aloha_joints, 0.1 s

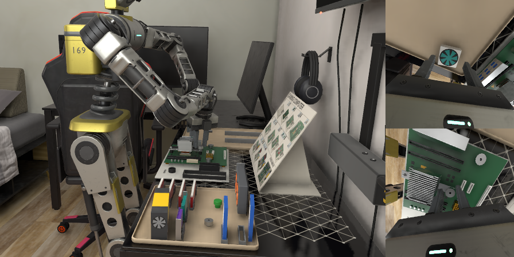R joints 43 5 -75 88 49 -89 -47, 334 75 823, -8 14 -99, 86 52 0, 29. L joints 79 69 -126 122 -123 55 -101, 280 291 814, 0 -1 -100, 24 -97 1, 67. Torso joints 477. Base. Camera 392 -1267 1228, -6 97 -25, 100 7 2
[1.374, 1.203, -2.191, 2.135, -2.141, 0.958, -1.760, 0.61, 0.751, 0.081, -1.301, 1.528, 0.857, -1.552, -0.820, 0.27, 0.477, 0.000, 0.000, 0.000]

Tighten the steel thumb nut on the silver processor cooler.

[1.374, 1.203, -2.192, 2.135, -2.141, 0.958, -1.760, 0.61, 0.793, 0.061, -1.363, 1.512, 0.854, -1.563, -0.956, 0.27, 0.477, 0.000, 0.000, 0.000]
